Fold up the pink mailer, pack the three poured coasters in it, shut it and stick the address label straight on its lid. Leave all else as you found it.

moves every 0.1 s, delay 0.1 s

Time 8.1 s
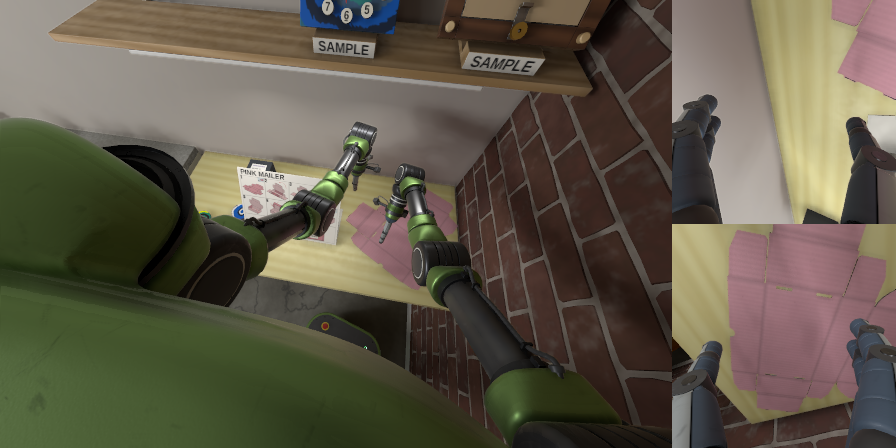C563 R551706354500600500545500589126t500425646i512574647m488574647e555625287 L526694411522588543460548422126t500575645i512426647m488426647e482631323

R500499498 L500499498
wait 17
R502498499500501500500t500501500i500499500m500499500 L501498497500499500500t500499500i500501500m500501500
R511496503501508501500t500509500i500491500m500491500 L504498492498495498500t500491500i500509500m500509500
R521494508503516502500t500512500i500488500m500488500 L507498485495490496500t500488500i500512500m500512500
R528493511504522503500t500511499i500489499m500489499 L510499479493486495500t500489500i500511500m500511500
R531493511504524503500t500510499i500490499m500490499 L512498477492485495500t500489500i500511500m500511500
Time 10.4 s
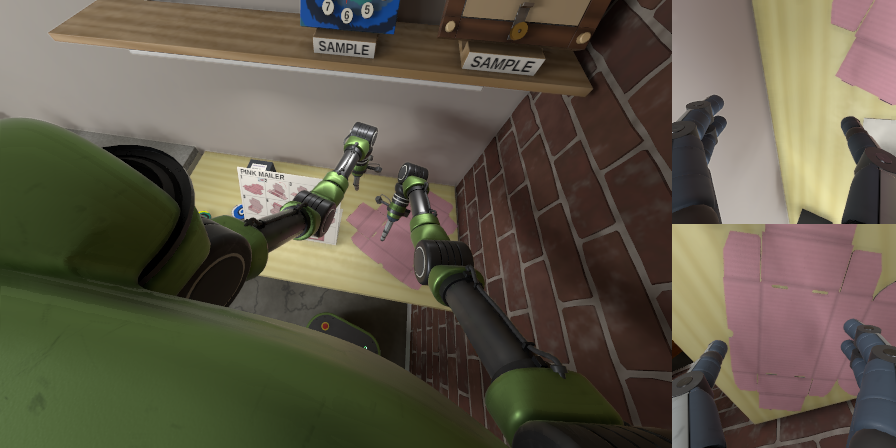C563 R553706355499600501551500586115t500433646i512565647m488565647e557624287 L527693409521588542465547419116t500567646i512434647m488434647e482631323

R531492511503524503500t500511500i500489500m500489500 L512498476492484495500t500489500i500511500m500511500
R530492509503524503500t500512500i500488500m500488500 L512498477492484494500t500489500i500511500m500511500
R529492508503525503500t500512500i500488499m500488499 L511498477492484494500t500489500i500511500m500511500
R527493505504525503500t500512495i500488494m500488494 L511498477491484494500t500489497i500511496m500511496
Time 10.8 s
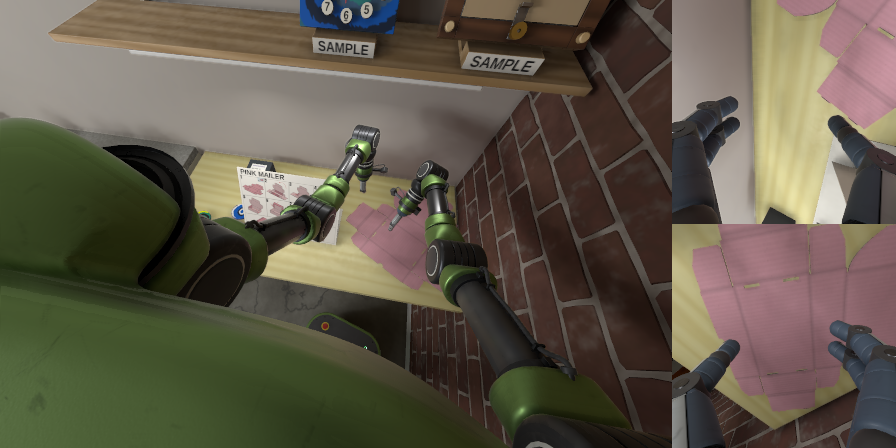C563 R563703360497600505573499569088t500447646i512552647m488552647e563624286 L531693402519591538483541410089t500554646i512448647m488448647e482633320

R526492503504525502500t500512490i500487489m500487489 L511498476491484494500t500489493i500511492m500511492
R525493500504524502500t500513485i500487486m500487486 L512498477492484494500t500488486i500513485m500513485
R523492497504524503500t500512489i500489490m500489490 L511498477492484494500t500488486i500512487m500512487
R522493493504524503500t500511493i500490494m500490494 L511498477492484494500t500489491i500511492m500511492
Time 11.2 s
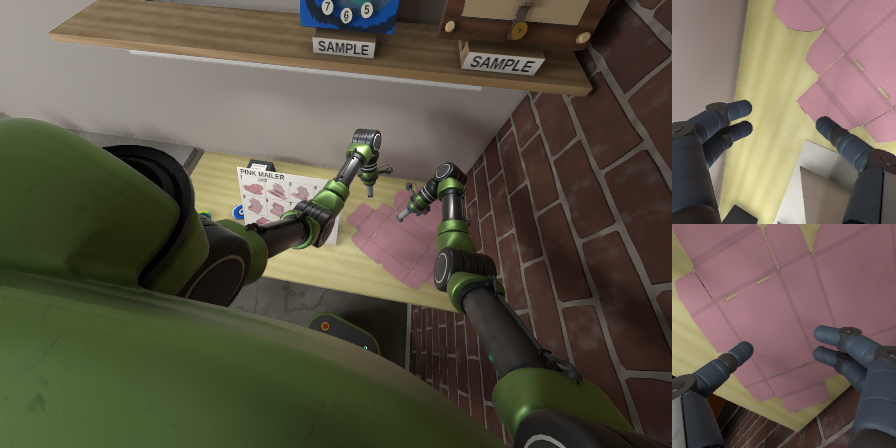C563 R571702361496599509587499548059t500461639i512537639m488537639e568628281 L534693396519593533500533406063t500541641i512461641m488461641e481636317

R520493490504525503500t500510498i500491498m500491498 L511498477492484494500t500489496i500510497m500510497
R518493487503525503500t500511499i500487499m500487499 L511499477492485494500t500491499i500512500m500512500
R516493484503525503500t500503499i500498500m500498500 L511499477492485494500t500493500i500505500m500505500
R514492481503524503500t500509495i500494497m500494497 L511498477492485494500t500494497i500504498m500504498
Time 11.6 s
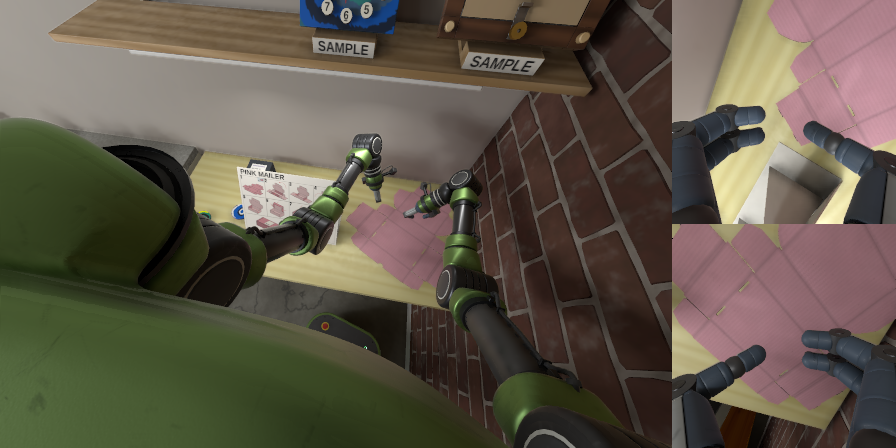C563 R579699359496599515598501519029t500476630i512522631m488522631e570635272 L538693388520594527522523405032t500525630i512477631m488477631e480639314

R512493477504524503500t500505500i500496500m500496500 L511499477492484494500t500497500i500503500m500503500
R511492474504524503500t500503502 L511498478492484494500t500495500i500505500m500505500
R509493470504525503500t500499502i500500501m500500501 L510499477491484494500
R508493468503525502500t500508496i500494498m500494498 L510498477492484494500t500495498i500504499m500504499
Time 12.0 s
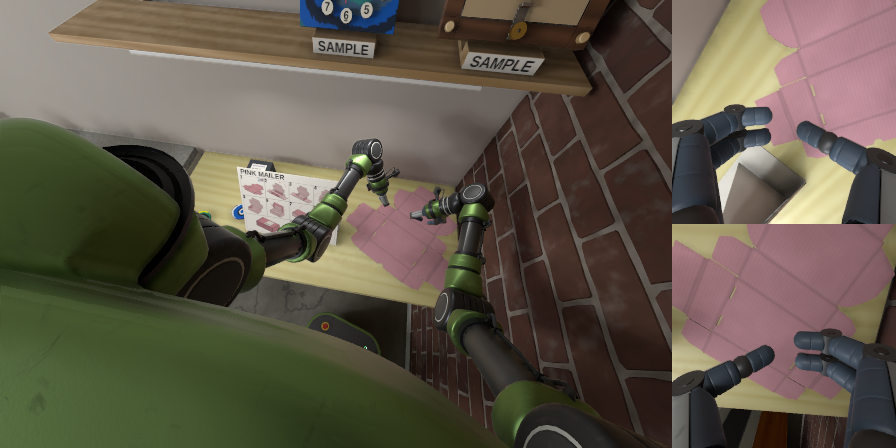C563 R583697354497598519600504494017t500483628i512517630m488517630e569643260 L542693381521595523538513408022t500520629i512481630m488481630e479642309

R506493465503525502500t500501500i500500501m500500501 L510498477492484494500t500489493i500509496m500509496
R504493463503524503500t500504498i500497499m500497499 L511498477492484494500t500500501i500500501m500500501
R504493461504524503500t500497502i500501501m500501501 L511499477492484494500i500498501m500498501
R503493459504524503500 L511499478492484494500t500505504i500496502m500496502
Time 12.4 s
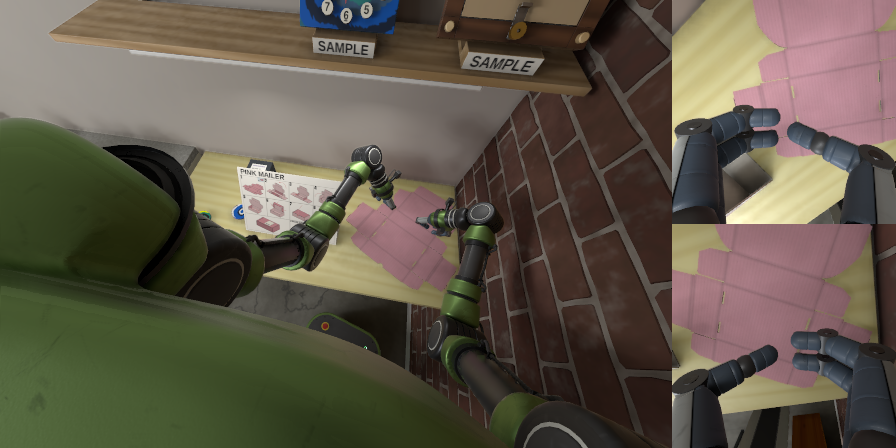C563 R586695343501597523593508463012t500486628i512515630m488515630e565651245 L546692373524596517557501417006t500512626i512488629m488488629e477645305

R503493458503525503500 L510499477492484494500
R502493460503524503500 L510498479492485494500
R501495471502517502500 L507499484494489496500
R500497484
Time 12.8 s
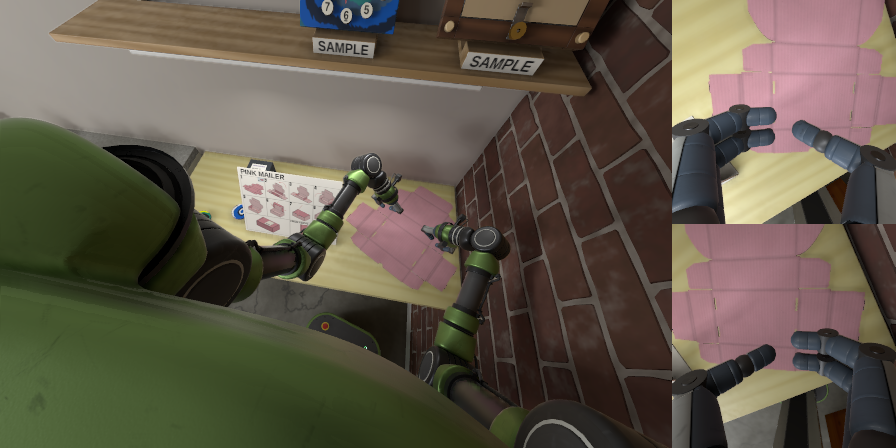C563 R587693331504596526581512442014t500484629i512515630m488515630e558655229 L549692367527595513569491428014t500516630i512485630m488485630e474648299

hold
hold
hold
hold
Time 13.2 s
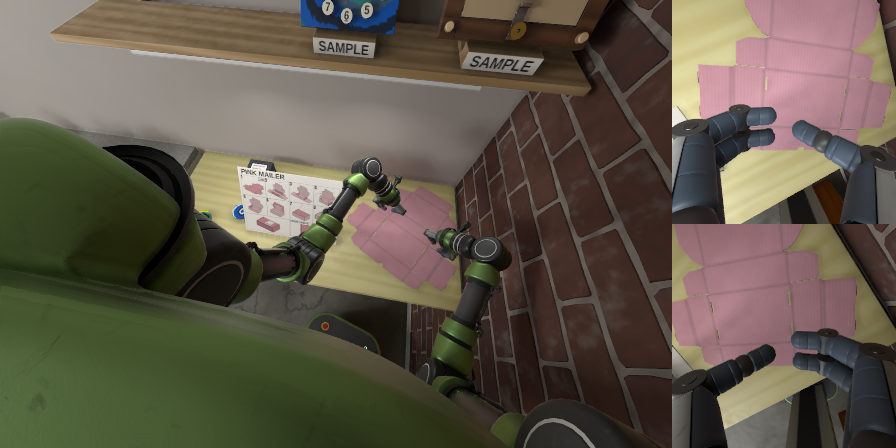C562 R588692326506596527574514434014t500484629i512515630m488515630e556655225 L551692364528595511574486434015t500516630i512485631m488485631e474648298

hold
hold
R498499497 L498498497
hold
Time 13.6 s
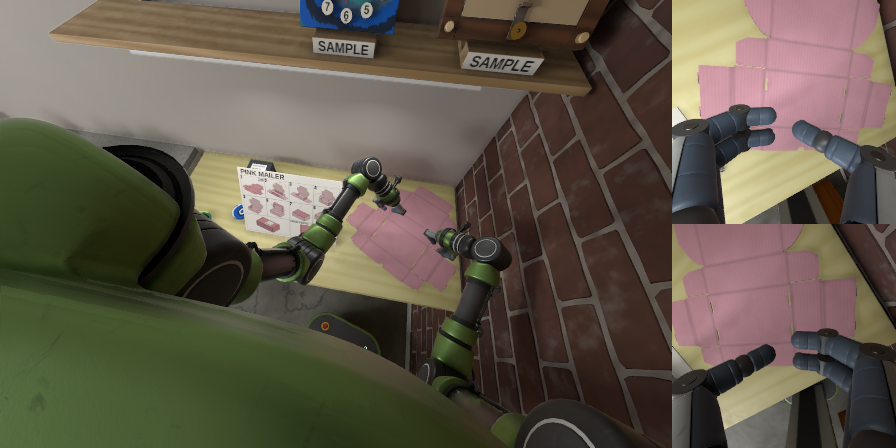C562 R587692326506596527574514434014t500484629i512515630m488515630e556655224 L551692364528595511574486434015t500516630i512485631m488485631e474648298

hold
R499499499
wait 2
R499501499 L499501499
R499507499e500508501 L499507499e500508501
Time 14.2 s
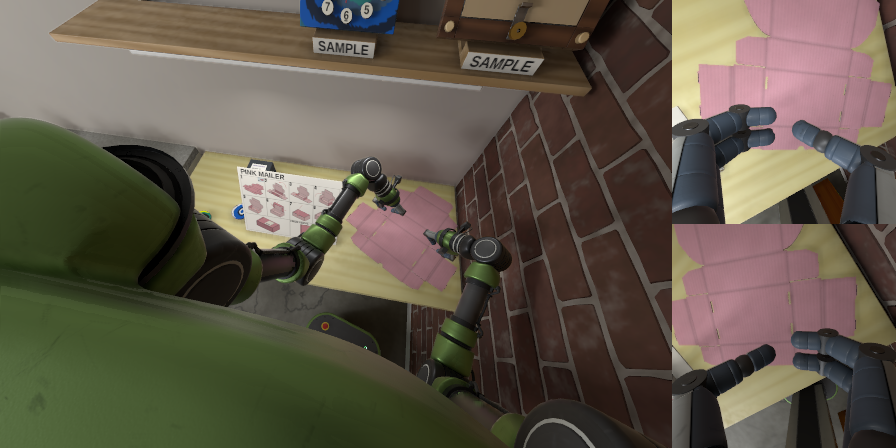C562 R587692325506596527574514434014t500484629i512515630m488515630e555655224 L550692364528595511574486434015t500516630i512485631m488485631e473648297

R500516499e500517501 L499516499e500517501
R500525499e500525501 L499524499e500525501
R500527499e500528501 L500527499e501527501
R499524499e500526501 L500524500e501526501
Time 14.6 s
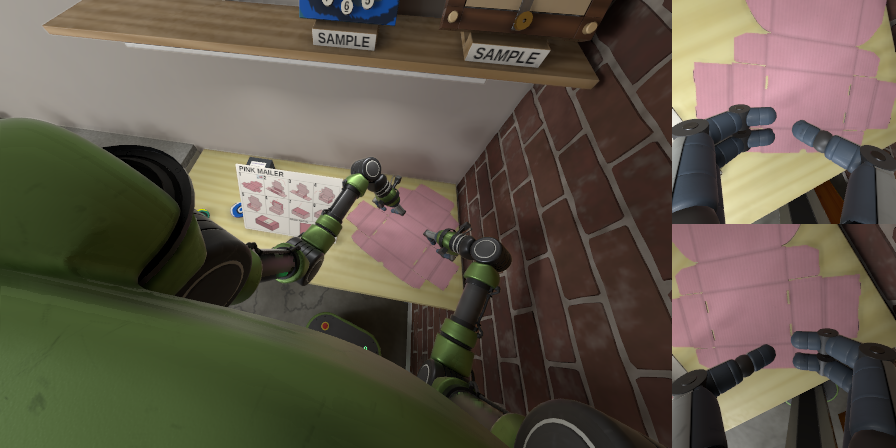C562 R587692325506596527574514434014t500484629i512515630m488515630e556654224 L550692364528595511574486434015t500516630i512485631m488485631e474647297

R499516499e500519501 L500517499e501518501
hold
hold
hold
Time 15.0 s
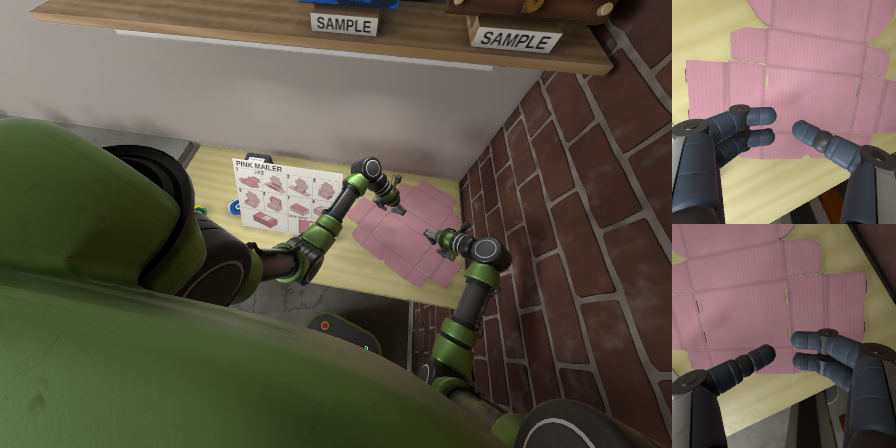C563 R587692325506596527574514434014t500484629i512515630m488515630e555655224 L550692364528595511574486434015t500516630i512485631m488485631e473648297

hold
B499499502
B493495511
B484488528
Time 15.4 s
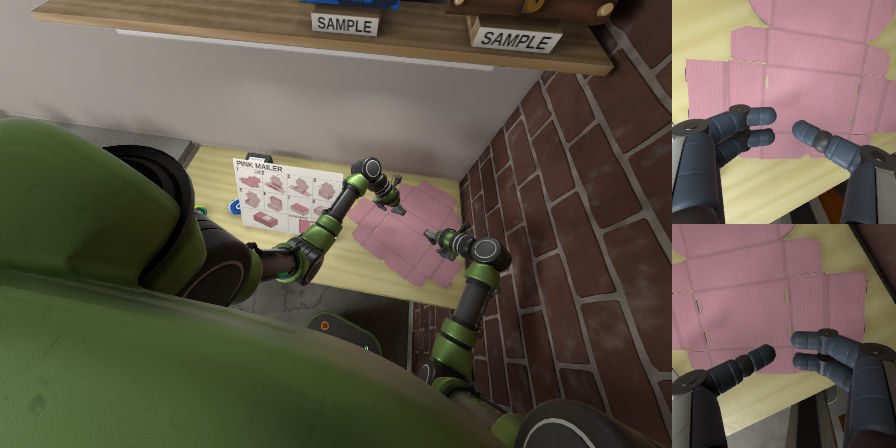C563 R587692325506596527574514434014t500484629i512515630m488515630e555655224 L550692364528595511574486434015t500516630i512485631m488485631e474648297

L499498497 B473480546
B466473559
B462470565
B463471564
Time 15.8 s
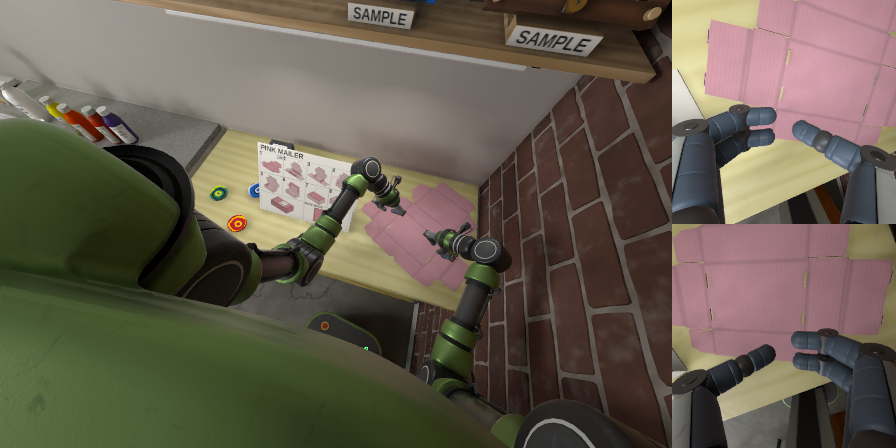C563 R587692324506596527574514434014t500484629i512515630m488515630e555655223 L550692362528595511574486434015t500516630i512485631m488485631e475649298

B468476555
L502502504500500500500 B477482541
B489490523
hold
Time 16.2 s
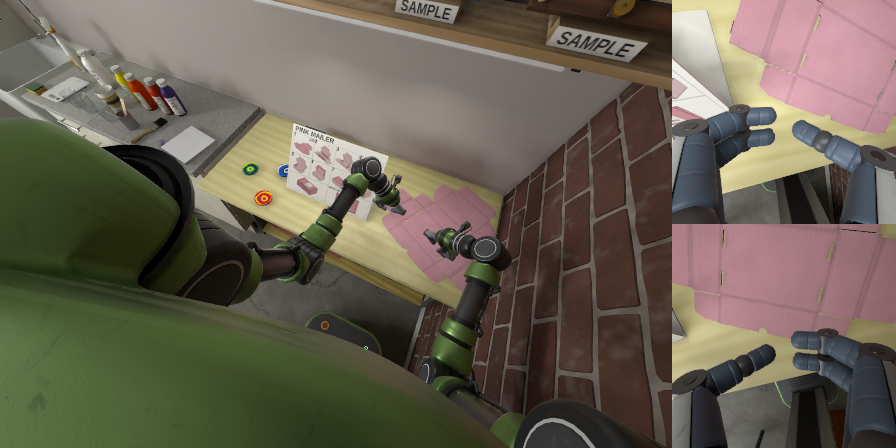C562 R587691327506596527574514434014t500484629i512515630m488515630e556655227 L551691365528595512574486434015t500516630i512485631m488485631e474648301

hold
hold
hold
hold
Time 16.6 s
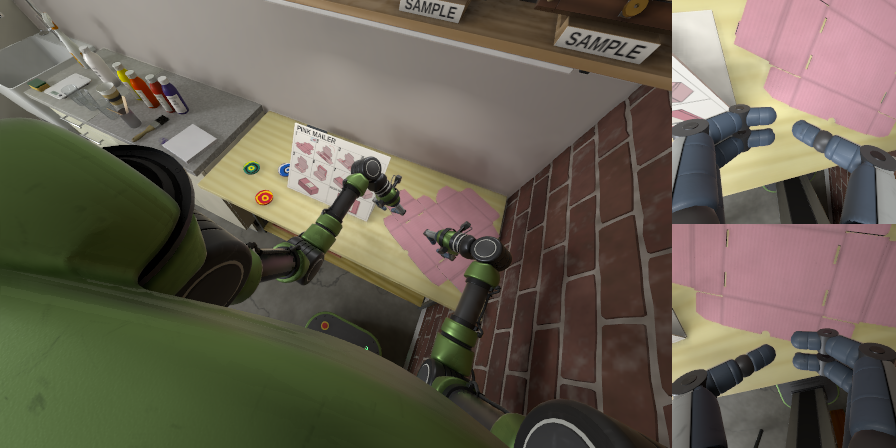C563 R587692325506596527574514434014t500484629i512515630m488515630e555655223 L550692364528595511574486434015t500516630i512485631m488485631e473648296

hold
hold
hold
hold
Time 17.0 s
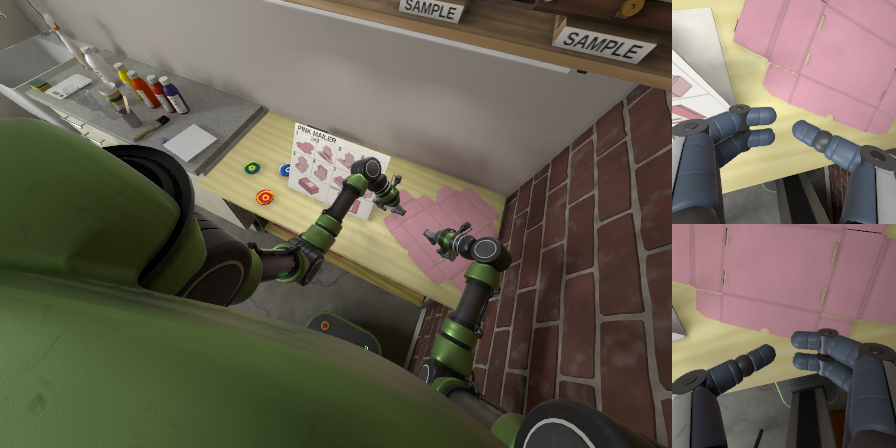C562 R587692326506596527574514434014t500484629i512515630m488515630e555655225 L550692364528595512573486434015t500516630i512485631m488485631e473649298

hold
hold
hold
R500502498 L501502498
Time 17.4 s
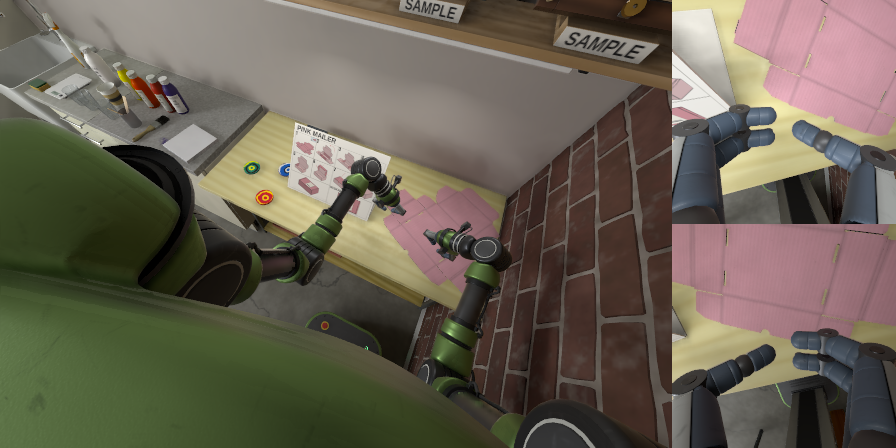C563 R587692325506596527574514434014t500484629i512515630m488515630e555655224 L550692364528595512574486434015t500516630i512485631m488485631e473648297

R503516498497501499500 L510516496501501502500
R506533497495502499500 L521533495503502504500
R509546497493503498500 L530546493504503506500
R510551496492503498500 L533550492504503506500
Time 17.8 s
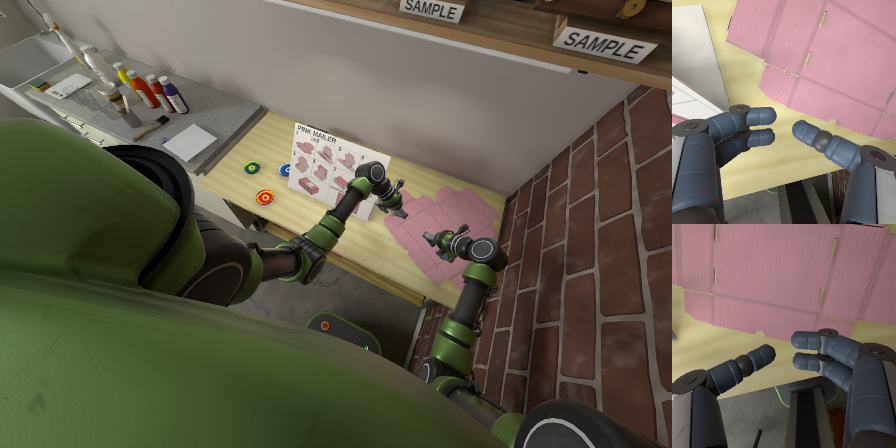C562 R588698325507597524573511432014t500484629i512515630m488515630e556655225 L554698363526596513573489433015t500516630i512485631m488485631e475648298

R510552496492503498500 L534551491504503506500
R509551495492503498500 L533551491504503506500
R508551495492503498500 L530550491504503505500
R507548496493502498500 L526547492504503505500
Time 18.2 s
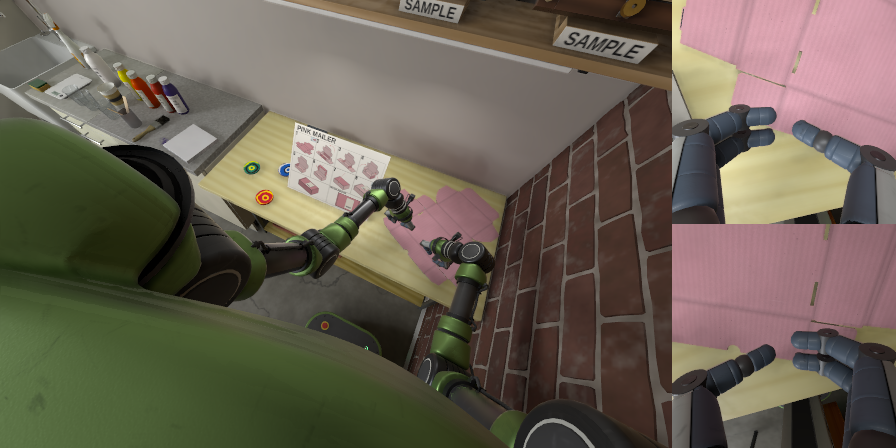C562 R592716323509599514571503429014t500484629i512515630m488515630e557655227 L565716361519597516571497430015t500516630i512485631m488485631e483644301

R505541497 L517539494
R502531498 L509529496
R500518499 L501518498
R499508499
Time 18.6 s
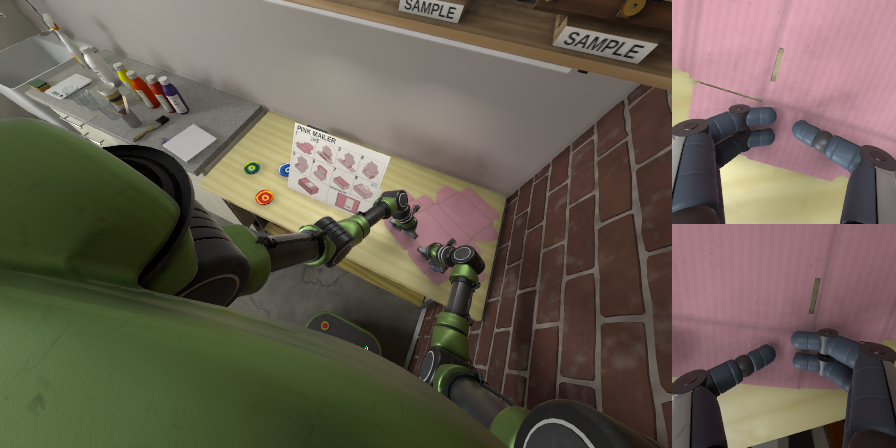C563 R593729323511599509570499428014t500484629i512515630m488515630e559654231 L571728359516597518570502428014t500516629i512485631m488485630e493637306

hold
Rt500499502m500501501 Lt500501501
hold
Rt500498503m500501502 Lt500502501m500499502
R500504496 L496504495499499501500
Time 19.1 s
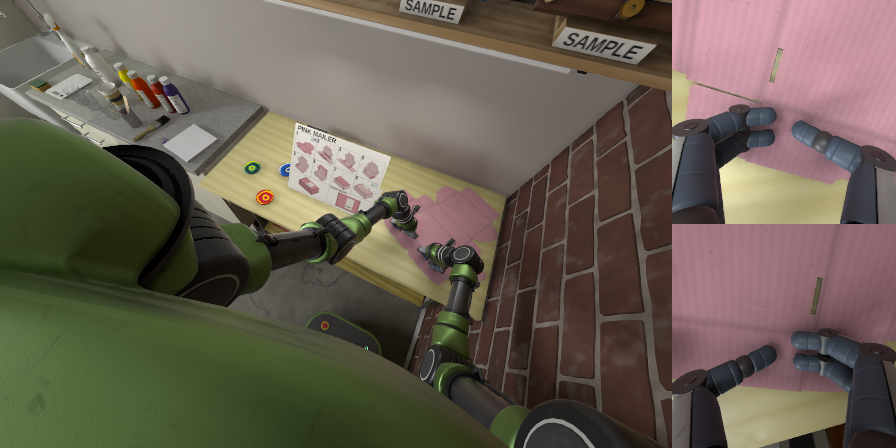C562 R594729324511599509570499428013t500485628i512515630m488515629e560654232 L572729360517597519570502428014t500516629i512485631m488485629e495636308

R500503492499499500500 L495502489499498501500t500502502m500499503
R501502487499497500500t500497503m500501502 L492502482498497502500
R501502482498496500500t500497503m500501502 L490502475498496502500
R502503479498494500500 L488502470498495502500t500502502
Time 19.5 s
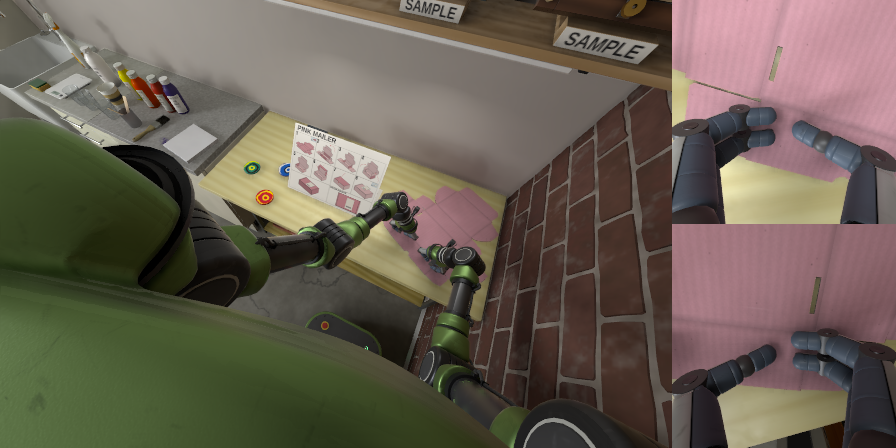C562 R594729322510599509570499429013t500484629i512515630m488515630e559654231 L571728358515597518571502429014t500516629i512485631m488485630e493638305

R502503477498494501500t500497503m500502502 L487503466497494502500m500498503
R502503475498492501500 L486503462497492503500
R502504472498491501500 L485504458496491503500
R502504470498490501500 L484504453495490504500m500498502
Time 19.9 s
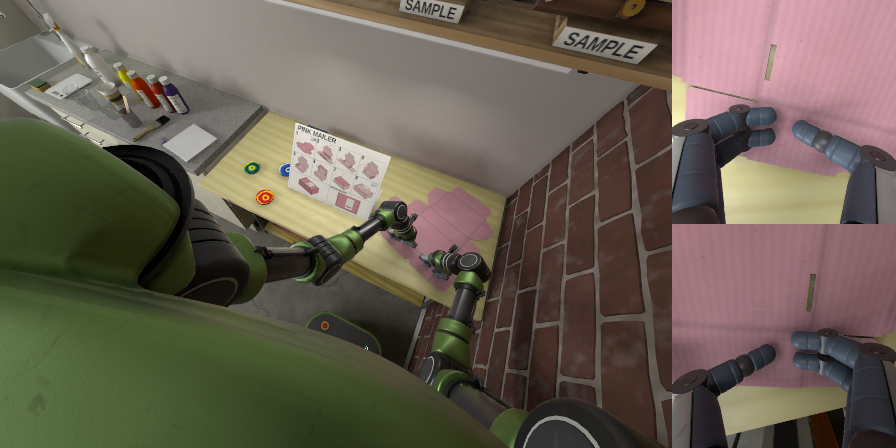C562 R595728316509599509575499434014t500484630i512515630m488515631e558655228 L568728348512598516575502434014t500516630i512485631m488485631e487645297

R502504468497489501500 L483504449495489504500
R501504465497489502500 L483504445494488504500m500497502
R500504464496488502500t500497502 L482505442494487504500
R495504466496488502500m500501500 L478505445494487504500
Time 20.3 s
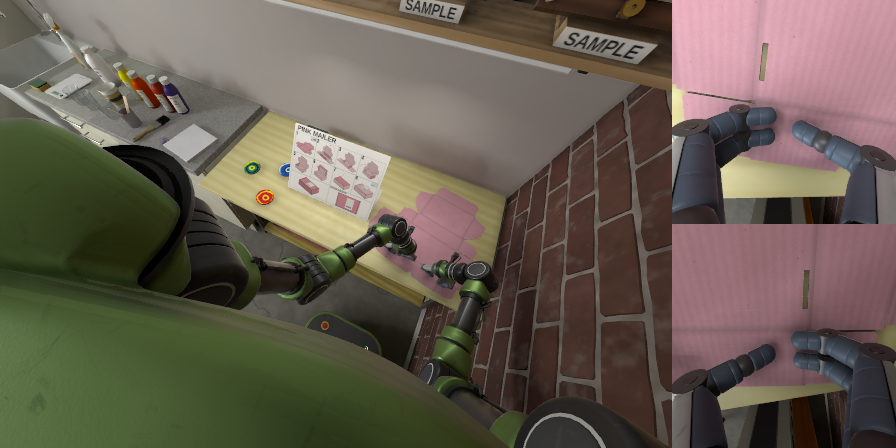C562 R596728305506600507583499445015t500483630i512515630m488516631e557655224 L563728331506599512583502445014t500516629i512485631m488485631e478650286

R488504473497488501500 L472504452494488504500t500503502
R480504484497489500500 L467504466495489503500m500498501
R474504497498491500500 L464504482497491502500
R470504507499493500500 L464504496t500503502
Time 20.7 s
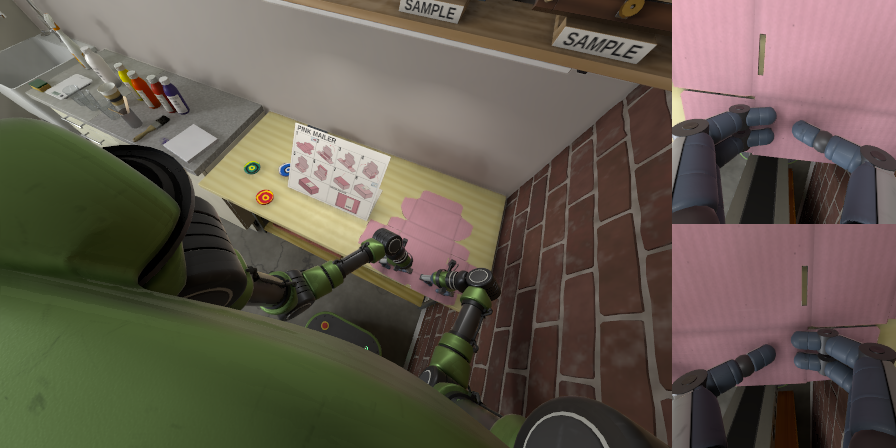C562 R593729298504600505589499455015t500484629i512515630m488516631e554656221 L556729318502600507589502455015t500516629i512485631m488484631e468654277

R469503512 L464504506
R470503514 L466504510
R471503513t500495504 L468504512
R477503511t500494504m500499500 L475504510m500499500
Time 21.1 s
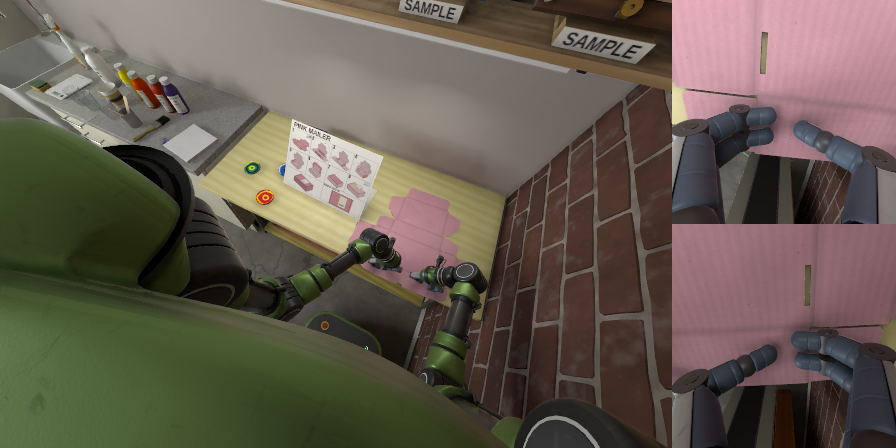C562 R583729302503600505592499460013t500485629i512515630m488517631e553656220 L544729319501600506591501460017t500518629i512485631m488483632e460655273

R485503506500501500500 L483504506t500501502m500500499
hold
Rt500493504 Lm500501499
Lt500500502
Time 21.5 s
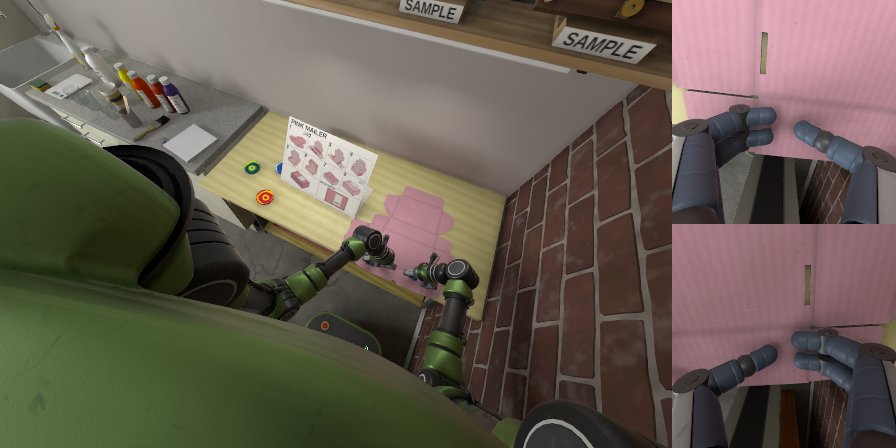C562 R579729304503600505592499460013t500485629i512515630m488516631e553656220 L540729321501600506591501460017t500518630i512485631m488483631e458656272

Rt500492505 Lm500501500
R498502499m500499500 L495503499
R500494498t500491505 L493496500
R505487495500500501500 L487488502499500500500
R522485486500500505500 L471485507496500496500t500500501
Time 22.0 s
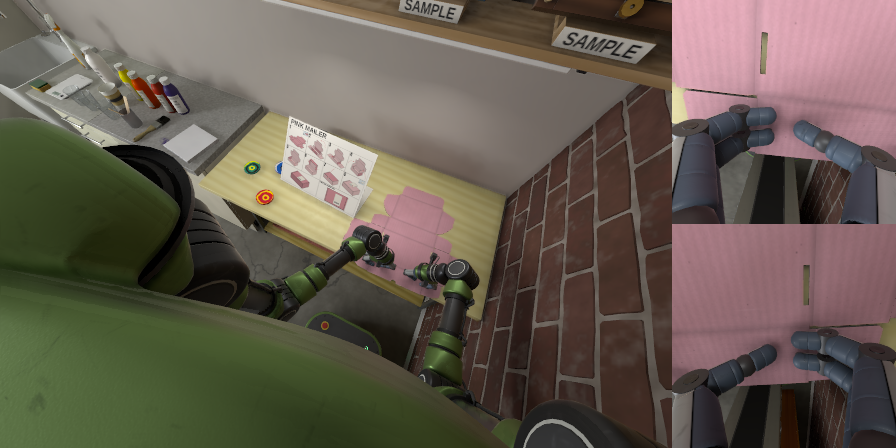C562 R578728304503600505592499460014t500483630i512515630m488515631e553656220 L540728321501600506591502460016t500517630i512485631m488484631e458656272

R540487476500500509500t500500499 L454486513494500493500t500499499
R553491468501500512500t500505497m500501500 L439491516492500491500
R555493467501500512500t500506497 L438494517492500491500
R541496475501500509500t500504498 L455496512494500493500t500500499
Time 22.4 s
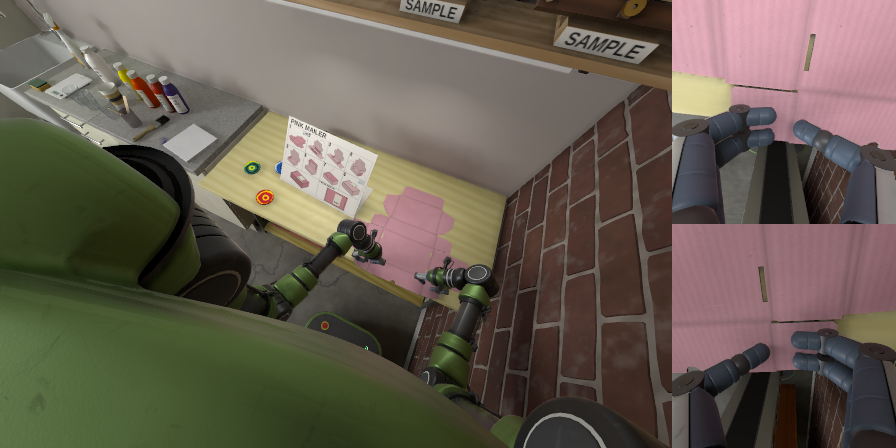C562 R589724297495600505591507460019t500479632i512515630m488515631e554656221 L527724324507600500591494460016t500517630i512485631m488484631e453656266

L475498506
R508499494t500501499
R501499498
hold
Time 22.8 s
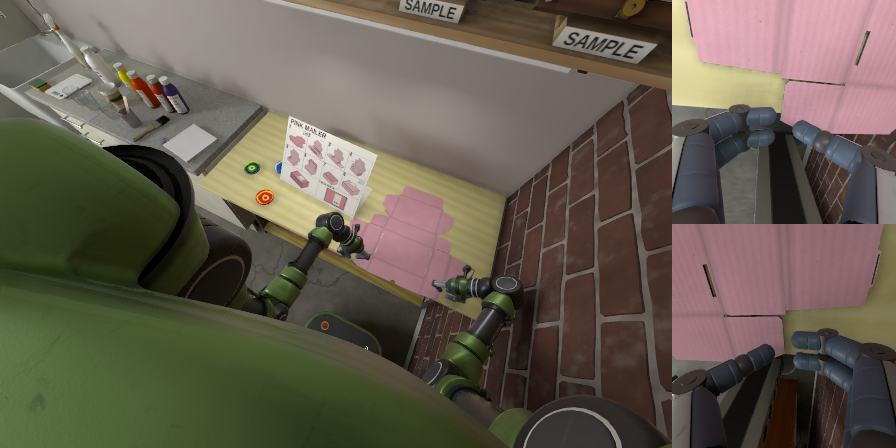C562 R599723291487599506590515460015t500483630i512515630m488516631e559655224 L516723328513599495591486460015t500517630i512485631m488484631e451656263

hold
hold
hold
R500500501 L500501501
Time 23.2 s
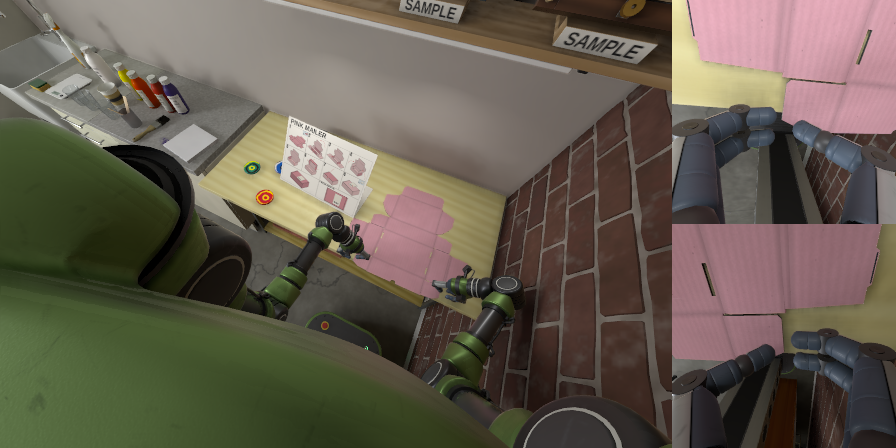C562 R599723291487599506590514460015t500483629i512515630m488516631e559655224 L516723328513599495591486460015t500517629i512485631m488484631e451656263

hold
hold
hold
hold
R496511500501501501500 L504510503499502499500
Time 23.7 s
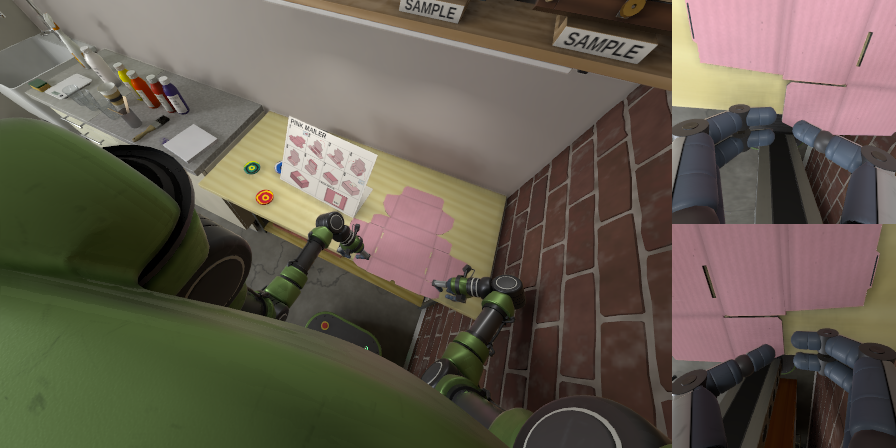C562 R599723292487599506590514460015t500483629i512515630m488516631e559655224 L516724328513599495591486460015t500517629i512485631m488484631e451656264

R493520501501503503500 L508519506499503497500
R491520502501503503500 L510519505499503497500
R491512503 L509512501
R491504503 L508504497
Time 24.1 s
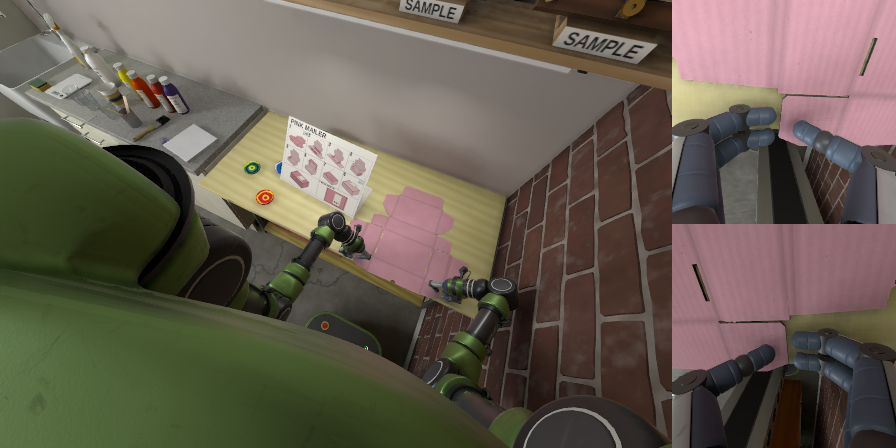C562 R597729292485599507589517458015t500483629i512515630m488516631e559655224 L519729329515599493589483458015t500517629i512485631m488484631e453656267

R491500502 L507500495
R493496501 L505496495
R494491501 L504491496
R493480502501500502500 L506481496499500498500
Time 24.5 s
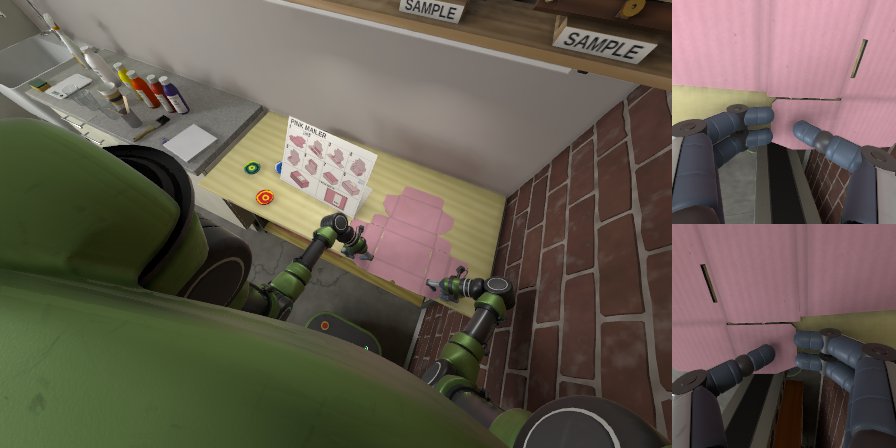C562 R595729293485599507589517457017t500483629i512518631m488518631e559655224 L521729329515599493589483458018t500517629i512482632m488482631e454656268

R490470504502500504500m500496499 L509470495498500496500i500504499m500504499
R484465506503500506500i500495498 L515465492497500494500i500505498m500505498
R477467509504500508500i500493497m500493497 L521466489496500492500i500507497m500507497
R471473512504499509500i500492497m500492497 L527472486496501491500i500508497m500508497
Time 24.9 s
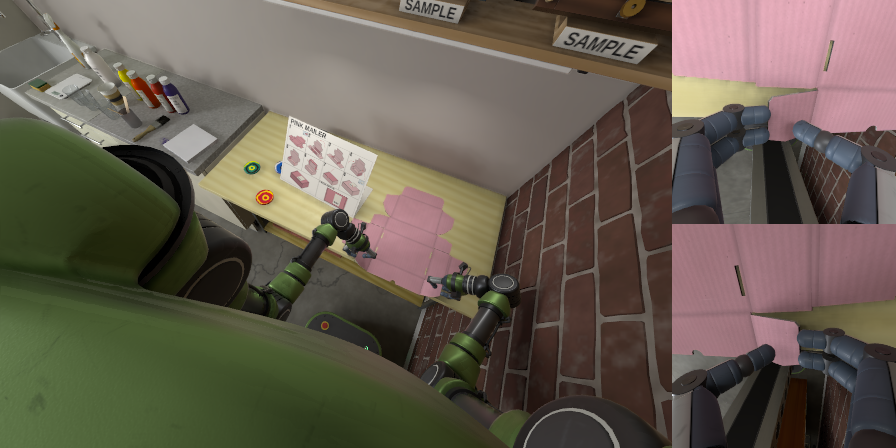C562 R592719295481598510588521457020t500483629i512520632m488520632e557655223 L524720327519598491588479458020t500517629i512480632m488480632e453656267

R466481514505499511500m500492498 L532480483495501489500i500508497m500508497
R464493515505499513500i500495500 L535492482494500488500i500506499m500506499
R464503515506500513500m500498501 L535503482494500488500
R464512515505500511500i500501502m500501502 L534512482495500490500i500500502m500500502
